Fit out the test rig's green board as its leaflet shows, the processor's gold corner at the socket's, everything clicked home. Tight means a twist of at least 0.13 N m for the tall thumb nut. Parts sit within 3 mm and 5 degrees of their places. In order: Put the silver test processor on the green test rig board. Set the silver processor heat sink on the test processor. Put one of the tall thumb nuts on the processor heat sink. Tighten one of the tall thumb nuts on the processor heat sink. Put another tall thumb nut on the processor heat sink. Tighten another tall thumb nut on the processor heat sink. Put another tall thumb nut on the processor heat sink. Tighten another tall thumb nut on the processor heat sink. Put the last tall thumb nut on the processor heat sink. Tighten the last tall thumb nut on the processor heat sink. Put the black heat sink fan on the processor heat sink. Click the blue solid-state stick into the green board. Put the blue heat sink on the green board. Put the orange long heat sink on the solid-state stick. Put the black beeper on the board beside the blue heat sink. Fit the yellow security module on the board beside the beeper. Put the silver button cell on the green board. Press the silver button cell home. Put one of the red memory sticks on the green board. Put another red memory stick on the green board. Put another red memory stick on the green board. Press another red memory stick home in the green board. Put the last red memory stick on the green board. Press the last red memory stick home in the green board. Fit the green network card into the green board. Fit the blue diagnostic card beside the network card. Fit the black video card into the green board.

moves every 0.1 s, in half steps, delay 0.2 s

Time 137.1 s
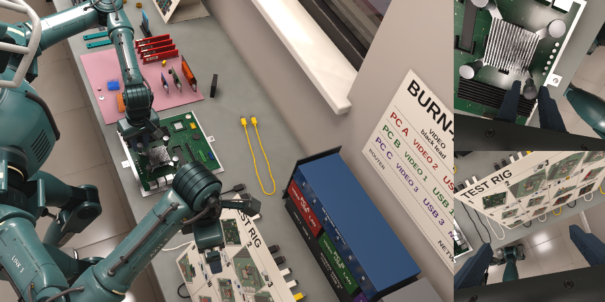C553 R519704346517599504523500403110e460689304 L469776454500600500422500438025e441705522

L500500500500374500500e500502500
L500500500500374500500
L502500499500376500500
L500502500500376500500e498506501
L500500500500374500500
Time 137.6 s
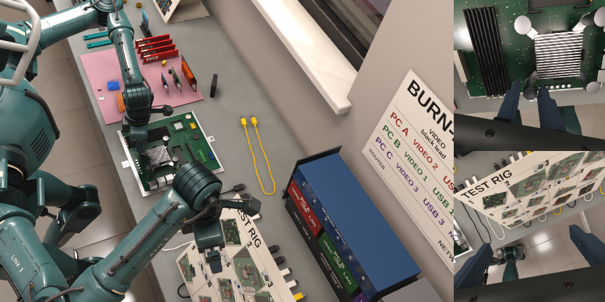C553 R519704346517599504523500403110e460688304 L469776454500600500522500402025e441706522

L499498498500392500475
L500498500500474500500e500498500
L500502500500566500500
L500502500500614500500
L500502500500624500500e502492499
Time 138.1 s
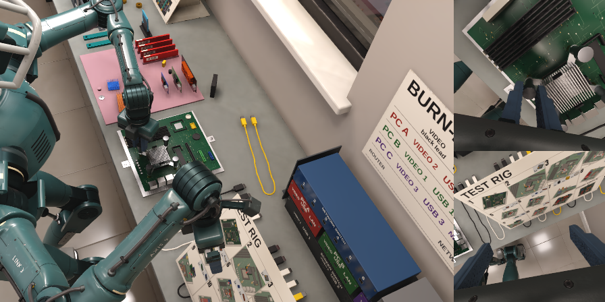C553 R519704346517599504523500403110e460689304 L469776454500600499587500452018e441707523

L498502501500626500500
L498502501500626500500
L498502501500626500500
L498502501500624500500e502496496
L498502501501624502500
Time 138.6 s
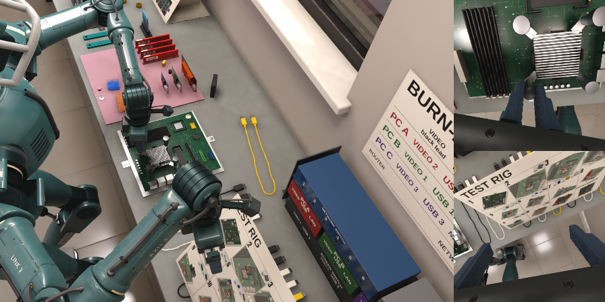C553 R519704346517599504523500403110e459688304 L469776454500600499499499400016e441706522

L500502503501624502500
L500502503500626500500
L500502503500626500500e500494497
L500502503501624502500
L500502503501624502500
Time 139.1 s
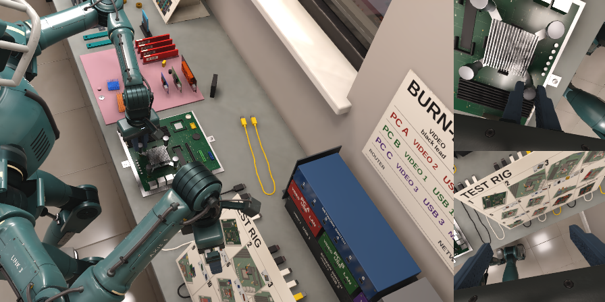C553 R519704346516599504523500403110e459689304 L469776454500600500410500457017e441705522

L500502503500624500500e500494500
L500502503500626500500
L501502504500626500500
L501502504500624500500
L502502503500624500500e502496496
